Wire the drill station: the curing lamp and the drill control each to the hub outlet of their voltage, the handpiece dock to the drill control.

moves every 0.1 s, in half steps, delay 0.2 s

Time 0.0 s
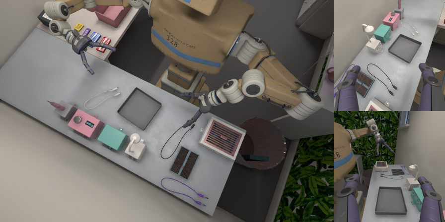C575 R430683360580516443442497418126t500426646i500574647e403683450 L524693306433573489494509599126t500575646i500426647e623647301

R504498503 L503498501
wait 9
B500497505
B499489518
B499479535
R498498505 B499471549
B499464560
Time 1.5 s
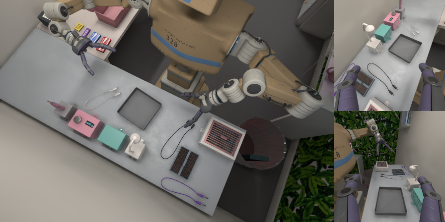C575 R430683358582517446445497416126t500426646i500574647e397683445 L525693307433573487490509599126t500575646i500426647e625647309

B499461565
B499460567
B499463561
B499470550
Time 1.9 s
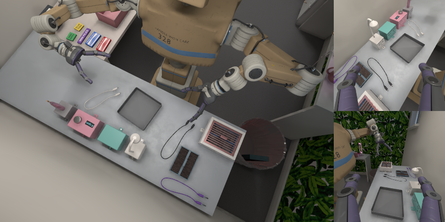C575 R426683347591516461461497408126t500426646i500574647e378683426 L529693314437573475473509596126t500575646i500426647e627647334

B499479536
B500489519
hold
hold
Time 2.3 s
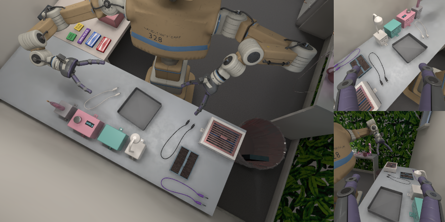C575 R424683339595516474474497404126t500426646i500574647e368683413 L531693320441573467460509591126t500575646i500426647e627647350

hold
hold
hold
hold
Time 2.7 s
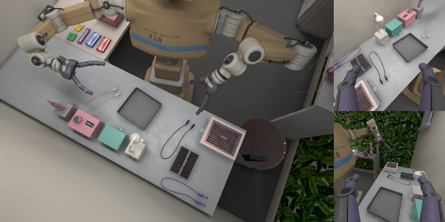C575 R425683338595517474474497404126t500426646i500574647e368683413 L532693320440573467460509591126t500575646i500426647e626647350

hold
R510534488501498497500t500502500i500498500
R519570475504494495500t500512500i500488500
R522582473505492497500
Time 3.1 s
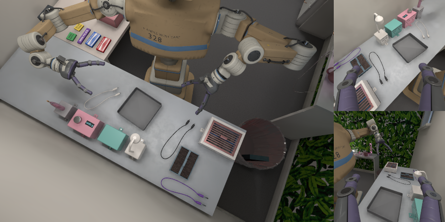C575 R425683338595516474474497404126t500426646i500574647e369684412 L531693320441573467460509591126t500575646i500426647e626647350

R523580479504492500500t500510499i500490499
R526578489504492503500t500507499i500490499
R529578494505492504500t500506500i500489500e515510463
R529582499505490509500t500505500i500488500e515502463
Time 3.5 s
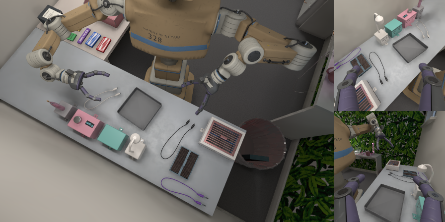C575 R429701333597515480480501402104t500439646i500560647e372688403 L531693319441573467460509591126t500575646i500426647e626647350

R527584504504488512500t500506500i500488497e517502460
R525584510503488514500t500507500i500488493
R522582516501488515500t500508500i500486486
R515576520500486518500t500508499i500487487e516494465
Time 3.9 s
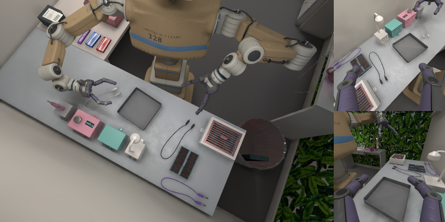C575 R435720333597521489488503401081t500447646i500545645e375689395 L531693320441573467460509591126t500575646i500426647e626647350

R509576522499484521500t500508496i500489492e516488460
R500576527498482523500t500508492i500490497e517488460
R493574530498480526500t500509489i500494499
R484562531498478526500t500512488i500494499
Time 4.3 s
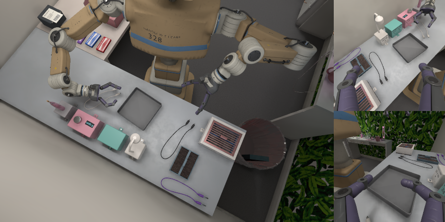C575 R437738337594533499499502400054t500458643i500529631e379688388 L531693320441573467460509591126t500575646i500426647e626647350

R477550530496478527500t500510492i500494499e514474466
R471540526496480527500t500508496i500495500e509472473
R466536522495480525500t500505499
R460536518494480523500t500505500
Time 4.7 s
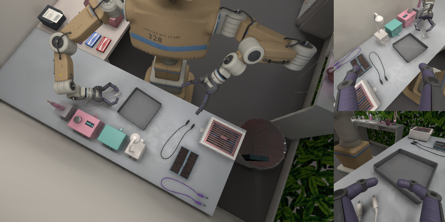C575 R433751343586550512514500401033t500471630i500521630e381684382 L531693320440573467460509591126t500575646i500426647e626647350

R461534516494482523500t500504500i500499500
R474520511497488515500t500506499i500495498
Rt500500499i500498499
R501498502t500503498i500494497
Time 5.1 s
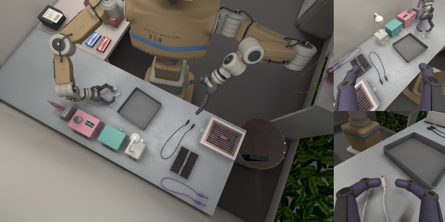C575 R424760347574564520527500404025t500477630i500519631e384681377 L531693320440573467460509591126t500575646i500426647e626647350

Rt500501501i500503501
R505500504
R516514510
R526528516
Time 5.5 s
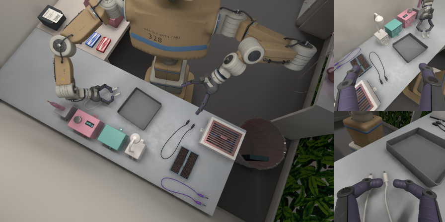C575 R423760347574564521528500404019t500480629i500516629e384682377 L531693320440573467460509591126t500575646i500426647e626647350

R523530515
R514526509
R510516497
R507508487
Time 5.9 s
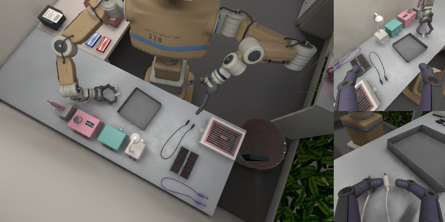C575 R427766349574564521528500404022t500480630i500519630e385686378 L531693320440573467460509591126t500575646i500426647e626647350

R506506486
R506506486
R504506491
R504506494
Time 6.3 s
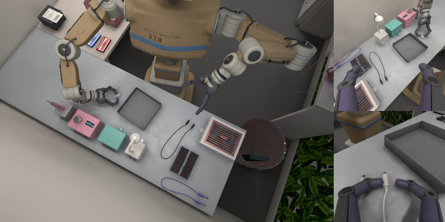C575 R429769346574564521528500404022t500480630i500519630e389688375 L532693320440573467460509591126t500575646i500426647e626647350

R502504499
hold
Rt500501500
Rt500505500i500495500
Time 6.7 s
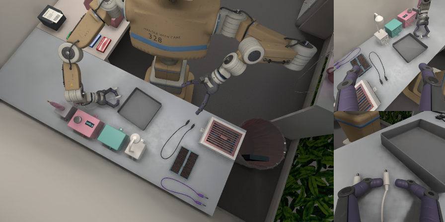C575 R429770345574564521528500404022t500480630i500519630e391688373 L532693320440573467460509591126t500575646i500426647e626647350

hold
hold
Rt500503501i500495501
hold
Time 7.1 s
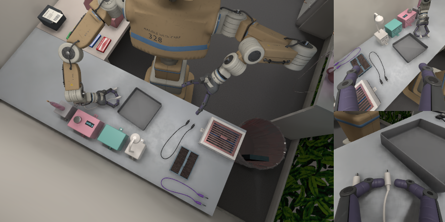C575 R429770344574564521528500404015t500484629i500515630e391688373 L532693320440573467460509591126t500575646i500426647e626647350

Rt500503500i500495500
Rt500500499i500497498
Rt500505496i500489493
Rt500510493i500483488
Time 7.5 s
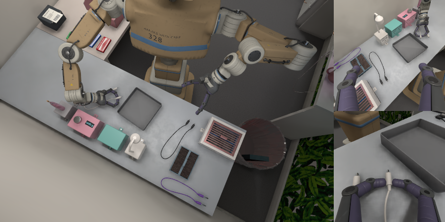C575 R429770344574564521528500404010t500486630i500512631e391688373 L532693320440573467460509591126t500575646i500426647e626647350

Rt500512493i500482488
Rt500513493i500481489
hold
hold
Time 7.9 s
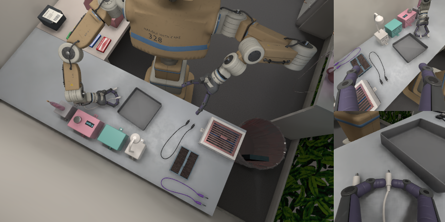C575 R429770344574564521528500404008t500486629i500510629e391688373 L532693320440573467460509591126t500575646i500426647e626647350

Ri500481488
hold
R502496504
R500478500500504500500
R499460498500508500500t500511493i500483489
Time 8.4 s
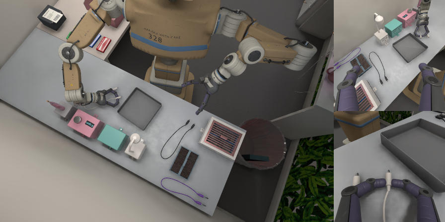C575 R429770344574564521528500404007t500486629i500510630e390688373 L532693320440573467460509591126t500575646i500426647e626647350

R499460498500520500500t500508496i500488494
R498470501500532500500t500505497i500491496
R496476500500538500500t500506497i500490495
R494478496500538500500t500508495i500488493
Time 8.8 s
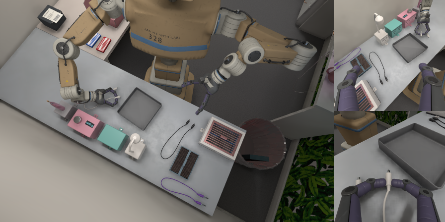C575 R429764343575565513517500402007t500486629i500510630e381687383 L532693320440573467460509591126t500575646i500426647e626647350

R495478494500540500500t500506497i500490495
R495478494500540500500i500492496
R495480494499540498500t500506496i500491495
R492480493499540498500
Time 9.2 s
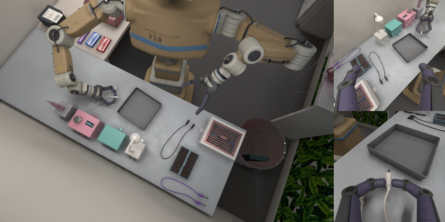C575 R427760341575565492489501401007t500486630i500510630e373688399 L531693320440573467460509591126t500575646i500426647e626647350

R491482491500538500500t500506497
R493484490500538500500
R492486488498540501500
R490488489498540501500t500506496
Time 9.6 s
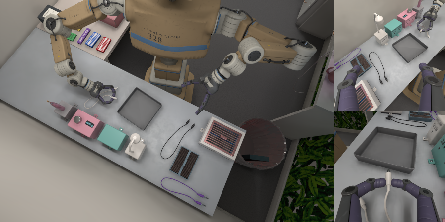C575 R425756339570565471462501408007t500486630i500510630e369686411 L531693320440573467460509591126t500575646i500426647e626647350

R489490488500540500500
R489492488499538498500
R488494486500540500500t500506497
R489496488500538500500
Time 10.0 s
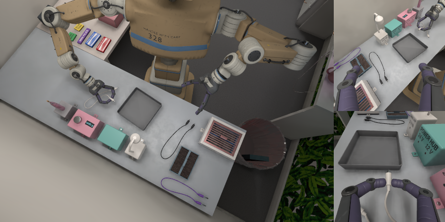C575 R423754335558566452436501423007t500486629i500510630e368683419 L531693320440573467460509591126t500575646i500426647e626647350

R489498488498538501500
R489500488498538501500i500492496e501502502
R488500486500538500500e502504495
R488498486500538500500
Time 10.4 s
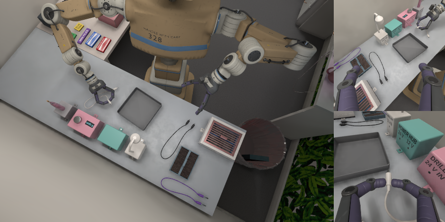C575 R419754332542566437417500444007t500486630i500510630e368683421 L531693320440573467460509591126t500575646i500426647e626647350

R489500488501538502500
R491500487501540502500
R491502487500540500500
R490502485498540501500
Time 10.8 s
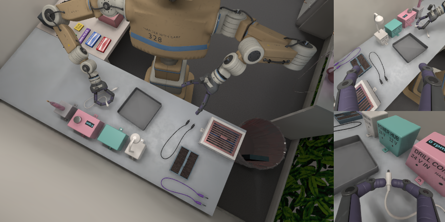C575 R416755328523566429405501470007t500486630i500510630e368686419 L531693320441573467460509591126t500575646i500426647e626647350

R490504485499538503500
R491504487501538502500e521552485
R491504487500538500500t500506496i500491495e530570493
R489506488500538500500e537572492
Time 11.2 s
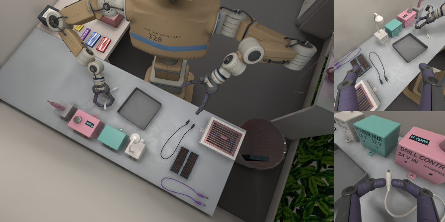C575 R413756324502566425400500498007t500486630i500510630e371694416 L531693320441573467460509591126t500575646i500426647e626647350

R488506486500540500500t500508495i500489493e544574489
R490504485499540503500t500509494i500486492e548570484
R493508486501540502500t500510493i500485490e546558472
R494510488500538500500t500512492i500483489e535534455
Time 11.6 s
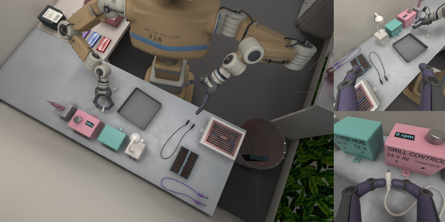C575 R410758321481566428404501526007t500486629i500510630e380709414 L531693320440573467460509591126t500575646i500426647e626647350

R491512482500526500500t500513491i500481487e526522459
R487514480499512503500e523520479
R491510487t500513492i500482489e516514492
R496502497t500511494i500484491e505504497
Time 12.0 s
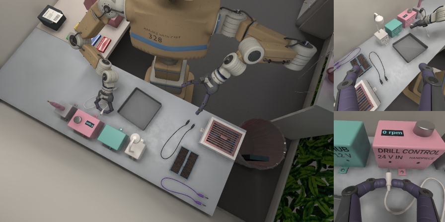C575 R408761318465567435412500547007t500487629i500510630e386715408 L532693320440573467460509591126t500575646i500426647e626647350

Rt500510494i500485492e501500497
R501496502500500500500t500507496i500490495
hold
R501498502
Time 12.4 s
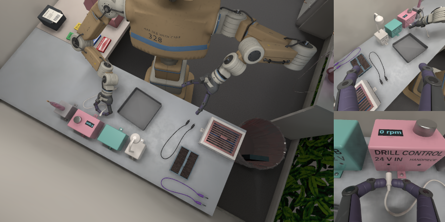C575 R407762316464566434412500548007t500487630i500511630e387716408 L532693320440573467460509591126t500575646i500426647e626647350

hold
hold
R500496496495500503500
R496496493491500505500
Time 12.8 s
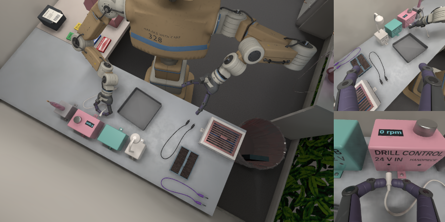C575 R407762316464567435412500548007t500487630i500511630e387716408 L532693320440573467460509591126t500575646i500426647e626647350

R493496490i500489494
R493498490
R495498491e515518508
R496496493e517520507
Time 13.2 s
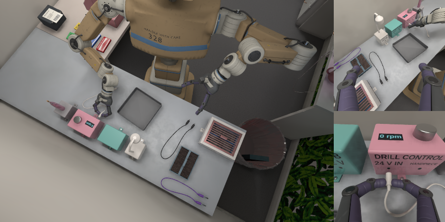C575 R406762314463563432412500548007t500487630i500511630e386714405 L532693320440573467460509591126t500575646i500426647e626647350

R497498495e514516506
Re511512503
R498496496t500509495i500486493
R498498496t500511494i500484491
